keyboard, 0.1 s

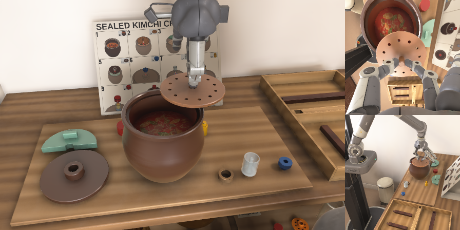R 47 322 573, 0 100 0, -4 0 100, 11, tips 0 -21 175, 30 126 156, 0 14 178, -30 126 156. Base. Camera 1444, 0 61 79, 100 0 0

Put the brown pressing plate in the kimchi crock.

> a18 f3 s10 e3 x11
